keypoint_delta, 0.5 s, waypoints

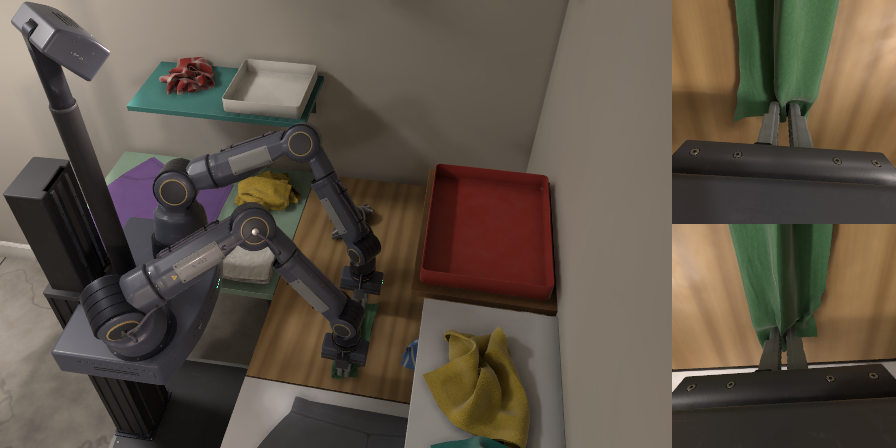R -9 1388 882, -5 100 1, 97 5 -22, 6. L 40 1390 1105, -4 100 1, -98 -4 22, 10. Base. Camera 2154, -1 70 72, 100 2 0

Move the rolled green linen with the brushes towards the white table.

R500500500 L500502501506500498493499501 B500500500
